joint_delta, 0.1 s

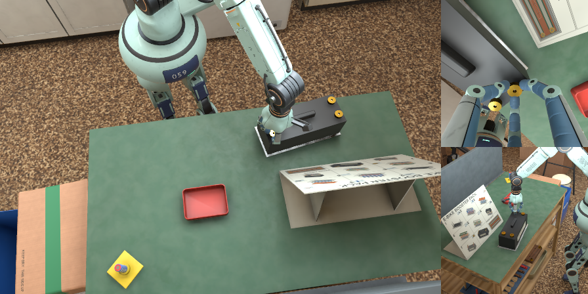R joints -12 36 96 -1 44 101, 522 115 120, 0 0 -100, 3 -100 0, 20, tips 0 -18 146, 16 9 147, -15 9 146. Torso joints 321. Base. Camera 850 -241 1097, -35 18 -92, 51 86 -3

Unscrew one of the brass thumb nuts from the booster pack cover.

R500499499501503208485t500511495i485490492m513493493 B500500500
